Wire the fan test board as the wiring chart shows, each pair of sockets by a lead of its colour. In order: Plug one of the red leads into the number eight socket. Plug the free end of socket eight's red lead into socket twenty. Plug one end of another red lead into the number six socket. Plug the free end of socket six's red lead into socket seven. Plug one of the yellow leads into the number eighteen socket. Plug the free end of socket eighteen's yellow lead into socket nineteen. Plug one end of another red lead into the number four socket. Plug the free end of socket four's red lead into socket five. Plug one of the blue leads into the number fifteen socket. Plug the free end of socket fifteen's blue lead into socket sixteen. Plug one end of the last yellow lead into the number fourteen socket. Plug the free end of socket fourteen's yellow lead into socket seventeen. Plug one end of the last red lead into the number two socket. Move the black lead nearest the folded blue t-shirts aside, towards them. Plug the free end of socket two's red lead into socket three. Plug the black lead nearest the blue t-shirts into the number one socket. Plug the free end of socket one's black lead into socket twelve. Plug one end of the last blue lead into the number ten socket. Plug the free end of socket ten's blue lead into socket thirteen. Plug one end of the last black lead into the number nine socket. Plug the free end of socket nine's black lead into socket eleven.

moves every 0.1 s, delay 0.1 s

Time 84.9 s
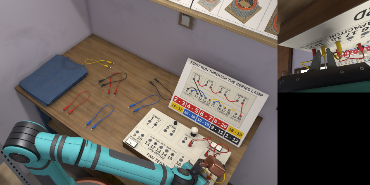C548 R569770374559566546439500579018

R484464494497499503500
R479450495496498506500
R475440498493498509500
R472437503492498510500
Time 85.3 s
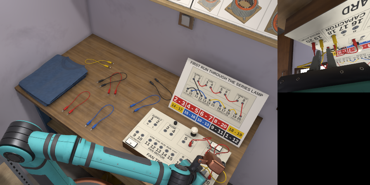C548 R564758372556570545438500578021

R464441511491497510500
R455451520491497510500
R447466530491497510500
R442481536491497511503
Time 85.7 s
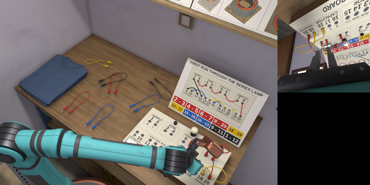C548 R554741376547579539436500576021

R439494539491497511500
R437502540491497511500
R436508540491497510500
R436511539491497510500
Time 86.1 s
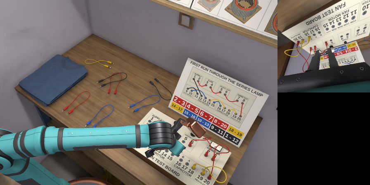C548 R532737390534589530433500574024

R436513538491497510500
R436513538491497511500
R436514538491496511503
R436514537491496511500
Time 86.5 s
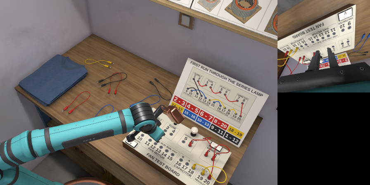C548 R512742404523595521431501572025

R437514537491496510500
R437515536491497510500
R438515536491497510500
R439515535491497510500
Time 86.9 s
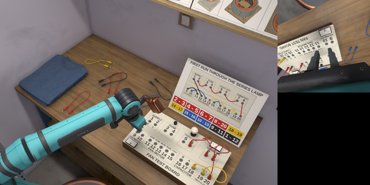C548 R491746416512599511429501570027

R438515536491497510500
R437516536491497511500
R436516537490497511500
R436516537490497511500
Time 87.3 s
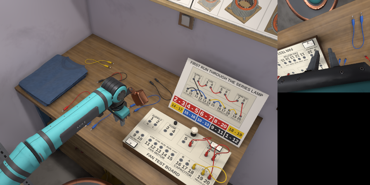C548 R471751428502600500426501568027

R436516537490497511500
R435516537490497511500
R435516536490497511500
R435517536490497510500
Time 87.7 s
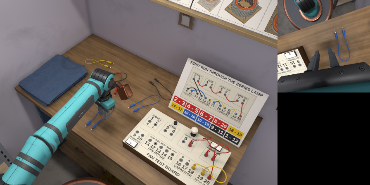C548 R450756441491599488424501565027

R435517536490497510500
R435517536489497510500
R436518536489497511500
R437519536489497511500
